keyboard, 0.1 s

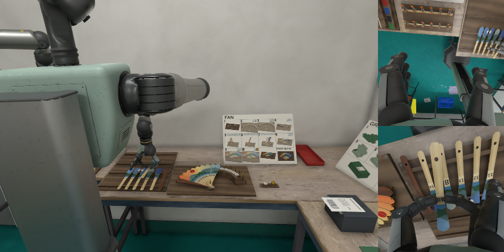R -237 558 947, -2 100 1, -97 -3 23, 9, tips 0 -15 129, 23 92 138, 0 12 130, -23 89 139. L -660 216 996, 0 100 -1, 100 0 -10, 126, tips 0 76 145, 23 -74 147, 0 -74 147, -23 -74 147. Base. Camera 632, -2 33 94, 100 5 0

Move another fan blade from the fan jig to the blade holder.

R> a26 w2 q1 x9
